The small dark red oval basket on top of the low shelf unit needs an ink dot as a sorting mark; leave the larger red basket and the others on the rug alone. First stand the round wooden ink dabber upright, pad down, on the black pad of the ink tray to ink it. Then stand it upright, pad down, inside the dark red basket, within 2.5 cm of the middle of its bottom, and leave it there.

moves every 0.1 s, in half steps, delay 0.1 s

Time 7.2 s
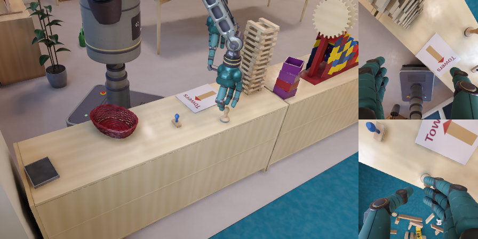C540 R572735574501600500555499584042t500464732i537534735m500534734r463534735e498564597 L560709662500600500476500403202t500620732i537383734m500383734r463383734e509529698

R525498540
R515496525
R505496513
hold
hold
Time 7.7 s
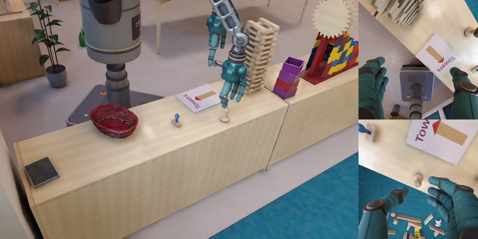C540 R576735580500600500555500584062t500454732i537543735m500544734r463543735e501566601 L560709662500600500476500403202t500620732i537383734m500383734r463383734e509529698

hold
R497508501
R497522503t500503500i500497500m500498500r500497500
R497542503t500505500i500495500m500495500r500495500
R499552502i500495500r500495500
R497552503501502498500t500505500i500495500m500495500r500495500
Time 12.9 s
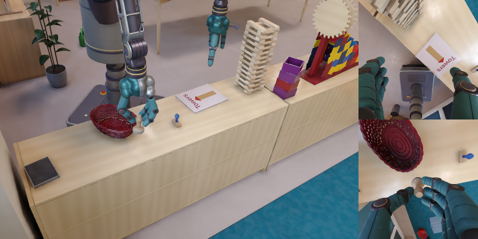C540 R457725520500600500596500527027t500473731i537522734m500528735r463522734e435535558 L560709662500600500476500403202t500620732i537383734m500383734r463383734e509529698

R395496450500520500500
R397498450500522500500t500503500m500492498
R395500450497522501500
R395502451497520501500
R396504452498518499500t500505499i500499500r500499500
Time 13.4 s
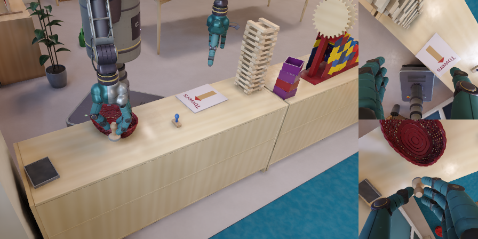C540 R430726506500600500600500508027t500472732i537522734m500527735r463522734e417537552 L560709662500600500476500403202t500620732i537383734m500383734r463383734e509530698

R395506450498518499500
R397508450498518499500
R396512452498516499500
R396512452498516499500t500506498i500499500m500491497r500499500e447540480
R395514451497516501500e451542482
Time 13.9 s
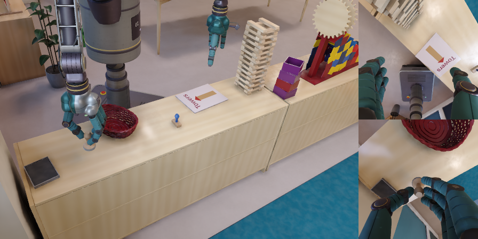C540 R404730493500600500600500493027t500473732i537521734m500528735r463521734e399544547 L560709662500600500476500403202t500620732i537383734m500383734r463383734e509530698

R399514451497514501500e448546483
R398516453497512501500e446550484
R399514451497512501500
R400514454497510501500
R406514456497510501500
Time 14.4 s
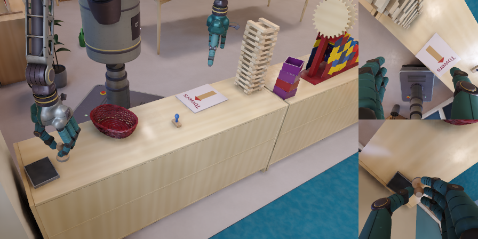C540 R378735480500600501598500482027t500473732i537520734m500528735r463520734e385556544 L560709662500600500476500403202t500620732i537383734m500383734r463383734e509530698

R418512462496508500500
R435508468496506500500
R455504479
R471500487497502501500
R486498496
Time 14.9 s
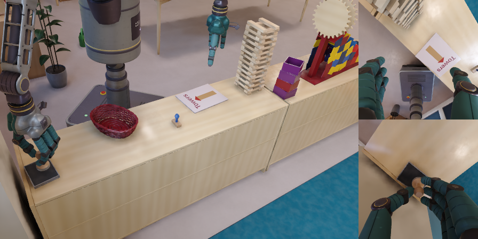C540 R363738472501600501597500477027t500473732i537520734m500528735r463520734e376565542 L560709662500600500476500403202t500620732i537383734m500383734r463383734e509530698

hold
hold
R499494502
R498496504
R492502507
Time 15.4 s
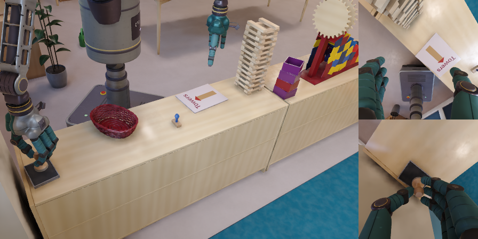C540 R362738471500600500597500477027t500473732i537520734m500528735r463520734e376564543 L560709662500600500476500403202t500620732i537383734m500383734r463383734e509530698

R486510511
R480522515
R480532515
R486534511
R493528506
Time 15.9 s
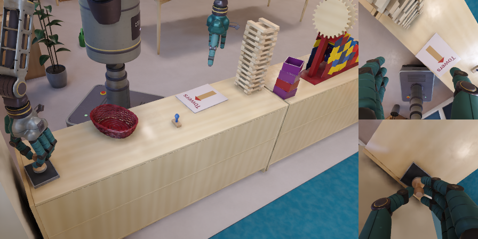C540 R358745474500600500597500477027t500473732i537520734m500528735r463520734e373570542 L560709662500600500476500403202t500620732i537383734m500383734r463383734e509530698

R497516501
R498508504t500504499m500493498
Rt500501500m500498499
Rt500499500i500501500m500501500r500501500
R499496502t500498500i500502500m500502500r500502500
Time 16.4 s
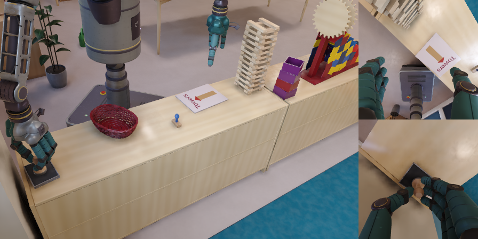C540 R358748474500600500597500477027t500473732i537520734m500528735r463520734e373572542 L560709662500600500476500403202t500620732i537383734m500383734r463383734e509530698

Rt500498500i500503500m500502500r500503500
Rt500497500i500503500m500503500r500503500
Rt500494500i500508500m500506500r500508500
Rt500491500i500512501m500508500r500512501
Ri500511501m500505500r500511501
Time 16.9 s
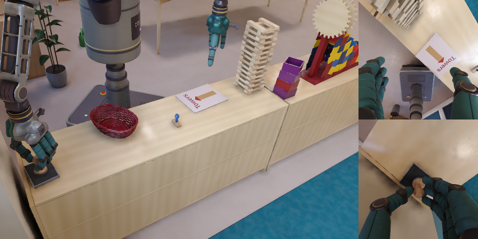C540 R358748474500600500597500477040t500466732i537528734m500534735r463528734e373572542 L560709662500600500476500403202t500620732i537383734m500383734r463383734e509530698

hold
hold
Rm500499499
Ri500501500r500501500
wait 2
R499492502t500501500
R502488501500502500500t500504499i500498500m500499500r500498500
Rt500503500
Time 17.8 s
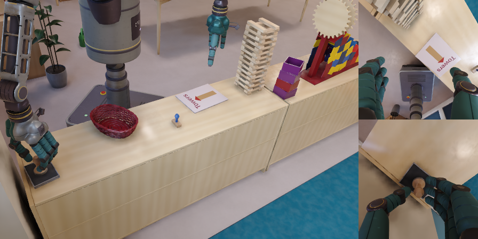C540 R358747474500600500597500476045t500463732i537535734m500535734r463535734e373571542 L560709662500600500476500403202t500620732i537383734m500383734r463383734e509530698

Rt500507500i500492500m500493500r500492500
Rt500511500i500488500m500489500r500488500
Rt500511500i500488500m500489500r500489500
Rt500502500i500499500m500500501r500499500
Rt500502498i500502499m500500499r500502499
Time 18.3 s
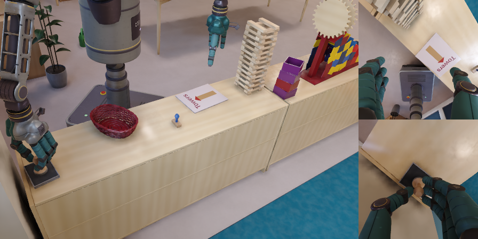C540 R358747474500600500597500476029t500472732i537523735m500528735r463524735e374571542 L560709662500600500476500403202t500620732i537383734m500383734r463383734e509530698

Rt500504497i500502499m500497498r500501499
R498494504i500499499
R503486508t500505499i500498500m500495499r500498500
R510476516
R524458529
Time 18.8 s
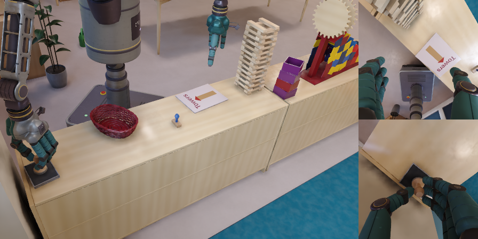C540 R359745475500600500597500476028t500473731i537524734m500529735r463524734e374569542 L560709662500600500476500403202t500620732i537383734m500383734r463383734e509530698

R534444542i500499500m500493498r500499500
R547434557i500498500r500498500
R555434567
R563442573t500504499
R565454578m500492498
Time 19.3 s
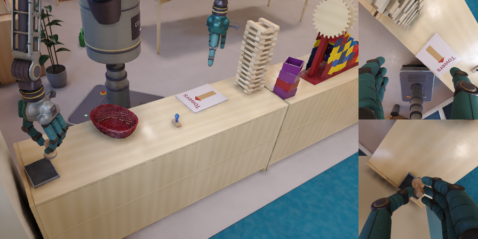C540 R372731490500600498597500476027t500473731i537522734m500529735r463522734e381547547 L560709662500600500476500403202t500620732i537383734m500383734r463383734e509530698

R570466583
R573474584
R573484584
R573492586
R574496587
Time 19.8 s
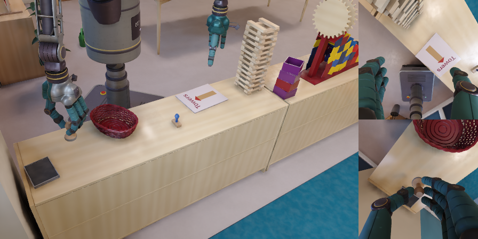C540 R390726511500600498597500476027t500473731i537522734m500529735r463522734e392534552 L560709662500600500476500403202t500620732i537383734m500383734r463383734e509530698

R574496587
R575496585
R573498586
R573498586
R573496584
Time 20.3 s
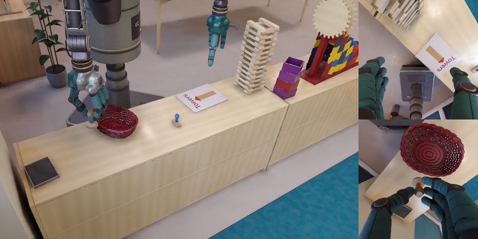C540 R409726533500600499597500476027t500473731i537522734m500529735r463522734e408529556 L560709662500600500476500403202t500620732i537383734m500383734r463383734e509530698

R570496583
R565496578
R555498567
R544498553
R532498537
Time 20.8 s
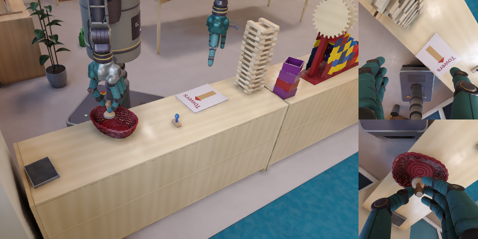C540 R425726551499600499597500476027t500473731i537522734m500529735r463522734e424527559 L560709662500600500476500403202t500620732i537383734m500383734r463383734e509530698

R518496524
R508496512
hold
hold
R499496502501500498500
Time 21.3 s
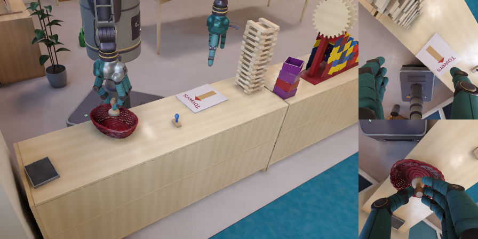C540 R428726554499600500597501476027t500473731i537522734m500529735r463522734e426527560 L560709662500600500476500403202t500620732i537383734m500383734r463383734e509530698

hold
R497496501
hold
R497504501
R497516503
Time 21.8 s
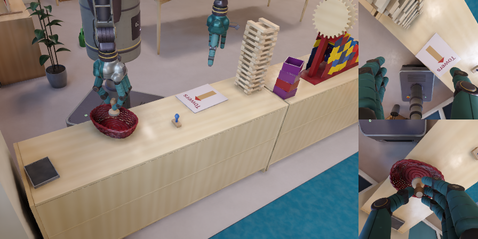C540 R428726554500600500597500476027t500473731i537522734m500529735r463522734e425527559 L560709662500600500476500403202t500620732i537383734m500383734r463383734e509530698

R494536504
R492552503
R494560504
R497560503e501566465
R498552504e498560471
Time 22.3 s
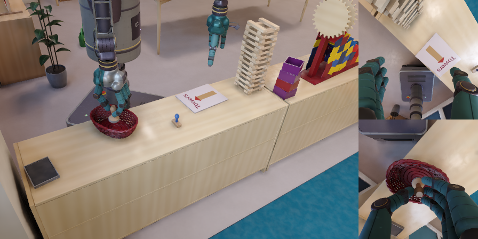C540 R426740554500600501597501476027t500473731i537522734m500529735r463522734e426541552 L560709662500600500476500403202t500620732i537383734m500383734r463383734e509529698

R499544502
R498534504498498499500t500504499m500491497r500499500
R499526502
R499516502
R499508502
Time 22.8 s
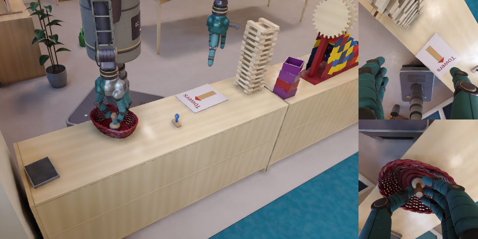C540 R426750554500600500597500477027t500473731i537522734m500528735r463521734e426551548 L560709662500600500476500403202t500620732i537383734m500383734r463383734e509529698

hold
hold
hold
Rt500502500m500497499
Rt500499500m500499500
